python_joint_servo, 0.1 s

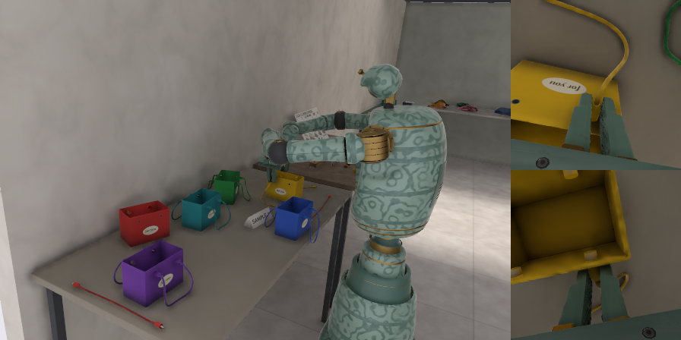R joints 91 30 -93 88 -117 88 123, 529 -106 98, 0 17 -99, 100 -2 -1, 11. L joints 86 17 -87 79 -123 92 124, 531 18 98, 0 -21 -98, 100 -2 0, 11. Torso joints 304. Base. Camera -164 1529 688, 44 -84 -31, -88 -48 6
right.servo_j([1.585, 0.516, -1.632, 1.531, -2.043, 1.540, 2.149])
right.gripper.move(0.011)
left.servo_j([1.505, 0.289, -1.517, 1.383, -2.149, 1.602, 2.155])
left.gripper.move(0.011)
torso.move(0.304)
base.move(0.000, 0.000, 0.000)

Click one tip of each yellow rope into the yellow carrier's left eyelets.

right.servo_j([1.590, 0.512, -1.638, 1.523, -2.044, 1.551, 2.141])
right.gripper.move(0.026)
left.servo_j([1.509, 0.287, -1.521, 1.376, -2.147, 1.609, 2.148])
left.gripper.move(0.026)
